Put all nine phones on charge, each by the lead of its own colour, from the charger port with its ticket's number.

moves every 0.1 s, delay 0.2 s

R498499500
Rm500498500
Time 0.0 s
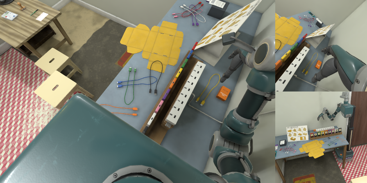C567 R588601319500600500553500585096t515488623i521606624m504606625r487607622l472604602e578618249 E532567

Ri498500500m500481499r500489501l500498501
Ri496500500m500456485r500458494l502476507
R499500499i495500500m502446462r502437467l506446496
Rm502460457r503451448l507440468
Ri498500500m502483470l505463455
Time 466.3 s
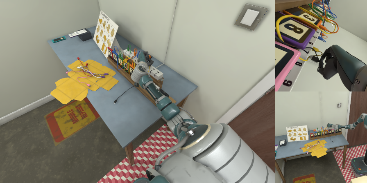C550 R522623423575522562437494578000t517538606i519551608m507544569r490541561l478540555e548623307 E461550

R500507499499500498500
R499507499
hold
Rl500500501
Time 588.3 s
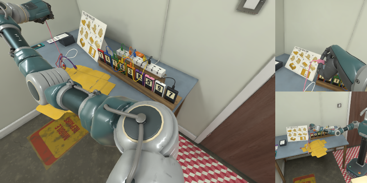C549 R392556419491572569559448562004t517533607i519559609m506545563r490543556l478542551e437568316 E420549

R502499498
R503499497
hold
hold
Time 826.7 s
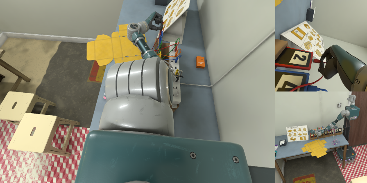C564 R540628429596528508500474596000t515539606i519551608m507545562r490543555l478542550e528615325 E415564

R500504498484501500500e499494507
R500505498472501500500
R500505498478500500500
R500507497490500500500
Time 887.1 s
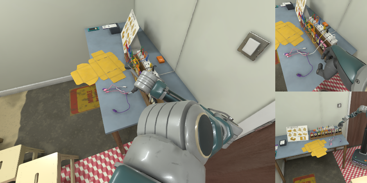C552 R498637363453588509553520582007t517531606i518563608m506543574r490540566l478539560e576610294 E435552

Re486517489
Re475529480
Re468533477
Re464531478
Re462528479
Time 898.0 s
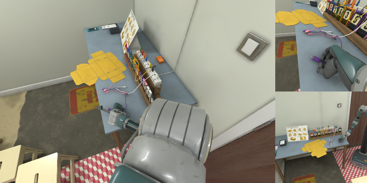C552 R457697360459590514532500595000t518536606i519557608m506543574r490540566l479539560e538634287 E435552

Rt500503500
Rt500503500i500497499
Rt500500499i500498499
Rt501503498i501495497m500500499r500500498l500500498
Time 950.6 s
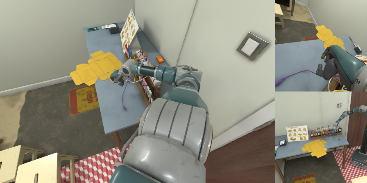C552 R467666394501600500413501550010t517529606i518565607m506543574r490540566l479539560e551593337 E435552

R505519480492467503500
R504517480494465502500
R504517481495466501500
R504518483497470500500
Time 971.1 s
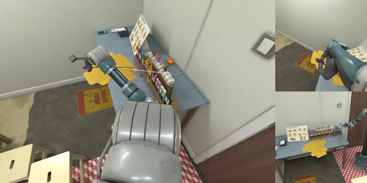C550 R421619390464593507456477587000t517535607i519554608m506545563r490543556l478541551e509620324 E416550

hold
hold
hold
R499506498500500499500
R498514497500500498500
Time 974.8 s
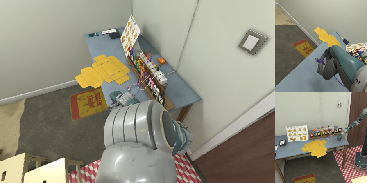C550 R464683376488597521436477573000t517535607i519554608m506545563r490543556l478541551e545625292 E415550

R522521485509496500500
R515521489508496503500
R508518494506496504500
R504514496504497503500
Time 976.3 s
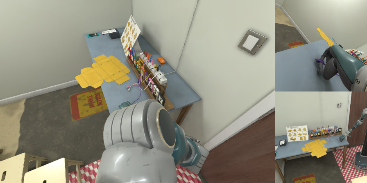C550 R475695369483592536432463563000t517535607i519554608m506545563r490543556l478541551e550624282 E415550

hold
Ri504485489
Rt501508496i502492495
Rt500499500i500499500
Ri500501500
Rt500498500i499502500
Rt500498500i499503500
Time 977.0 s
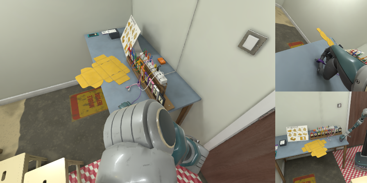C550 R475695369483592536432463563001t517533607i519555609m506545563r490543556l478541551e550624282 E415550

Rt500496500i499503500
Rt500495500i499507499m500499505r500498503l501498502
Rt500498499m500498507r500498506l500498505
Rm500498508r500499505l500498505
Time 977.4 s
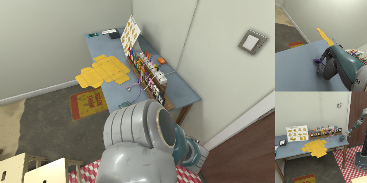C550 R475695369483592536432463563007t517530607i518559609m506545564r490542556l478541552e550624282 E415550

Rm500500506r500500503l500500502
R500493499r500500502l501500502
R501482498t501500500m500500502r500500502
R503470496t500501500m500500502l500500502
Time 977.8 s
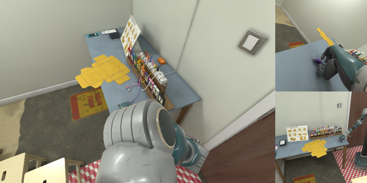C550 R475694369483592536432463563009t517530606i518563608m506543573r490541562l478539556e551624282 E415550

R507462493r500500502l500500502
R509463491
R509469491r500500502l500500502
R505480494
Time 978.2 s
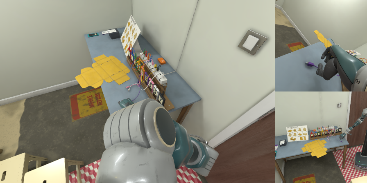C550 R478680367483592536432463563008t517530606i518563608m506543574r490541564l479539559e558618279 E415550

R501491497
R499498499
hold
hold
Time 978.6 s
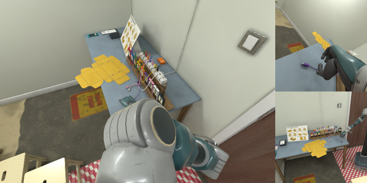C550 R480675366483592536432463563008t517531606i518563608m506543574r490541566l478539560e561616278 E415550

R498494503499501500500
R495485509496503500500
R491475517493505500500
R488468523491506500500
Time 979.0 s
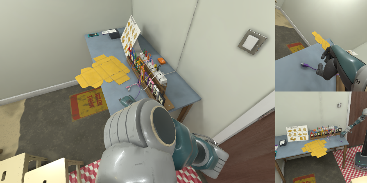C550 R479673367483592535432464564008t517531606i518563608m506543574r490541566l478539560e561616278 E415550

R486461527489508500500
R485456528488510499500
R484452528488512499500
R485449527489513498500e480494551
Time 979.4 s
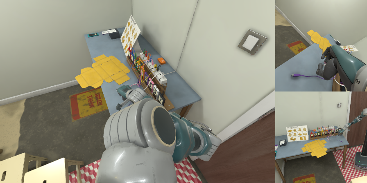C550 R475659376486596523440474575008t517531606i518563608m506543574r490541566l478539560e559615290 E415550

R487450523490514497500e478492551
R490453519491515496500e476491547
R492459515493515496500e475490542
R493463512494514496500
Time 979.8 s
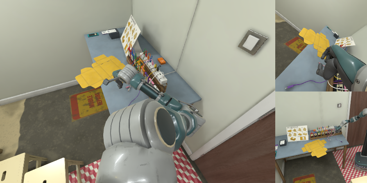C550 R469639386492599510455488588008t517531606i518563608m506543574r490541566l478539560e551613309 E415550

R494470509495511496500
R495475507496509497500
R497484504497506498500
R499492501
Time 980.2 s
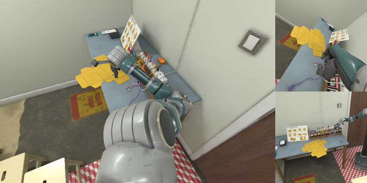C550 R467623391499600502473498596008t517531606i518563608m506543574r490541566l478539560e540608326 E415550

hold
hold
hold
hold
hold
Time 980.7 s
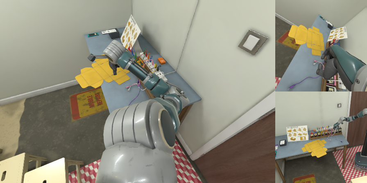C550 R467621392500600500475500597008t517531606i518563608m506543574r490541566l478539560e539607328 E415550

R500501499
hold
R501500498
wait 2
R499499499
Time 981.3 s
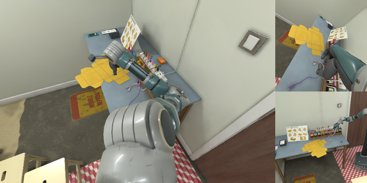C550 R467622392500600500475500597008t517531606i518563608m506543574r490541566l478539560e539607328 E415550

hold
R498500499 B500500499
R497500498 B501500497
R497499497500499500500 B501500496
R496499497 B502501495
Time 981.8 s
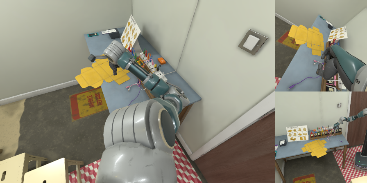C550 R466622392500600500475500597008t517531606i518563608m506543574r490541566l478539560e539607328 E415550

R495500497500499500500 B502501495
R495500497500499500500 B502501494
R494499497500498500500 B502500493
R493499497 B502500492
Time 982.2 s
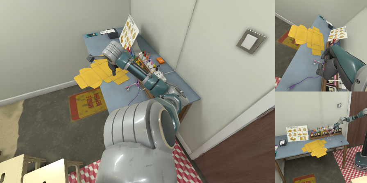C550 R465622391500600500474500597008t517531606i518563608m506543574r490541566l478539560e538607329 E415550

R493500497500498500500 B503501491
R492500496 B503501490
R491499495500498500500 B503501489
R490499495500498500500 B503501489
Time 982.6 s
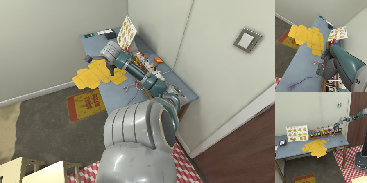C550 R462622390500600500471500596008t517531606i518563608m506543574r490541566l478539560e537607329 E415550

R490500495500497500500 B504501488
R489499494500497500500 B504501487
R488499494500497500500 B504501486
R488499494500497500500 B504502485
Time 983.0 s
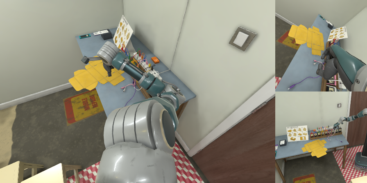C550 R458622388500600500468500595008t517531606i518563608m506543574r490541566l478539560e535606331 E415550

R488500493500497500500e497496505 B505502484
R487499493501497500500 B505501484
R487499493500496500500 B506501483
R486500493500496500500 B506501482
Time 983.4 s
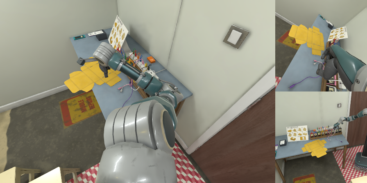C550 R453622386500600500464500593008t517531606i518563608m506543574r490541566l478539560e534605333 E415550

R486500492500496500500 B506502481
R485499490500496501500 B505502481
R485499490500496501500 B506502480
R485499490500496500500 B506502480
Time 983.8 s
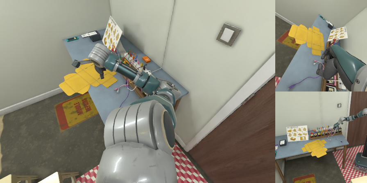C550 R447622383500600500459500591008t517531606i518563608m506543574r490541566l478539560e531604334 E415550

R484500490500496500500 B507502479
R483500489500496500500 B506502479
R484499488500495500500 B507501478
R484499488500495500500 B507502477
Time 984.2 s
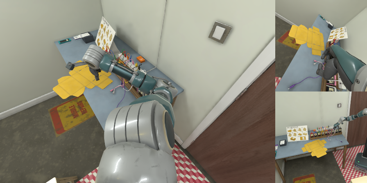C550 R441622380500600500454500589008t517531606i518563608m506543574r490541566l478539560e528604337 E415550

R484499488500495501500 B507502476
R484499488500496500500e493495506 B507502476
R484499486500495500500e492494507 B507502477
R483500486500495500500e491495506 B508502476
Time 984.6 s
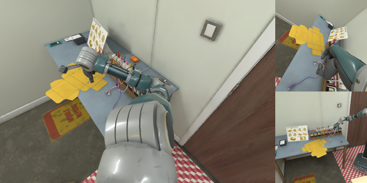C550 R434622375500600500448500585008t517531606i518563608m506543574r490541566l478539560e524602339 E415550

R483500486500495500500e491497505 B508502475
R483499485500495501500e491497505 B508502475
R484499485500495501500 B507502475
R484499484500495500500 B508502475
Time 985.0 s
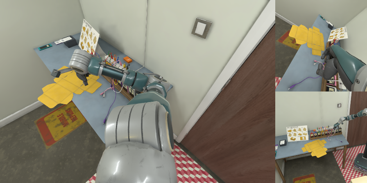C550 R427622370500600501442500581008t517531606i518563608m506543574r490541566l478539560e521600341 E415550

R484499484500495500500 B508502474
R484499484500495500500 B508502474
R484499483499494500500 B508502473
R485499482499494500500 B508503473
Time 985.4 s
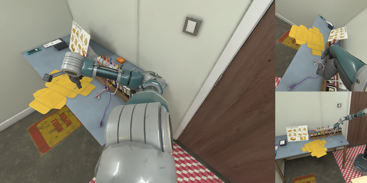C550 R420622363500600501436499577008t517531606i518563608m506543574r490541566l478539560e516599343 E415550

R485499482500495501500 B508503473
R486499481500495501500 B508502474
R486499481500495500500e490496503 B508502474
R486500482500494500500e489495504 B508502474
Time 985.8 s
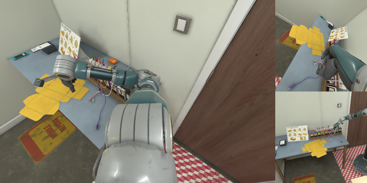C550 R413622356500600500430500572008t517531606i518563608m506543574r490541566l478539560e511598345 E415550

R486500482500494500500 B508502474
R487499481500495501500 B508502474
R487498481500495501500 B508502474
R488499480500495500500 B508502474
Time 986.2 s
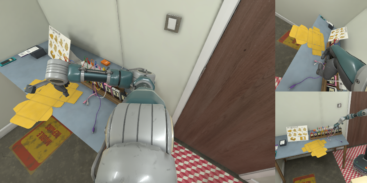C550 R407622349500600500425500566008t517531606i518563608m506543574r490541566l478539560e505597346 E415550

R489499480500495500500 B508502474
R489500480500495500500 B508503474
R489499480500495500500 B508503474
R489499480500495500500e489501498 B508502475
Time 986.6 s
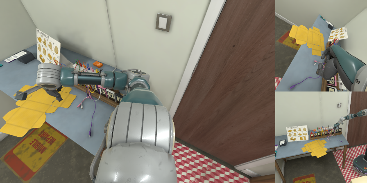C550 R402622342500600500420500560008t517531606i518563608m506543574r490541566l478539560e500598345 E415550

R490499480500495500500 B508502475
R491500481500495500500 B507502476
R491500481499495500500 B507502476
R491498480499495501500 B507502476
